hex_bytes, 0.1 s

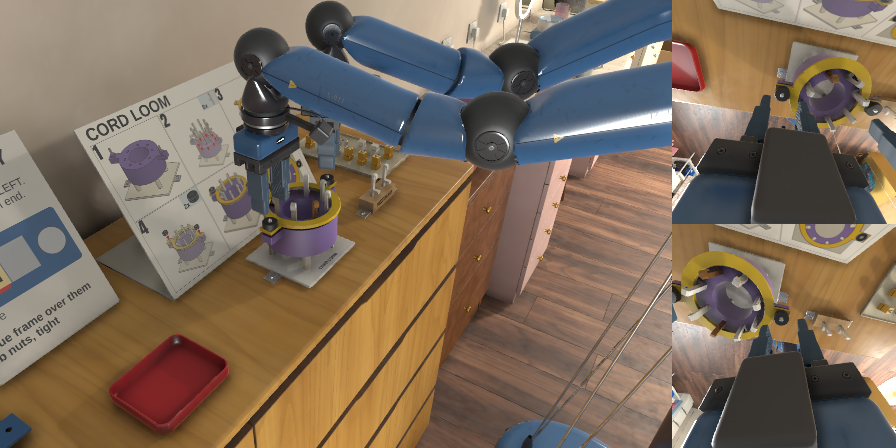R -5 485 895, 0 100 0, 15 0 99, 38. L -95 485 753, 0 100 0, 55 0 84, 38. Camera 1676, 1 58 82, 100 -2 0

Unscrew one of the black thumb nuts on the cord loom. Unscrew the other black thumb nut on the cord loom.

80B8008248018018C7A4D7FF8008257F47E78C7A6B
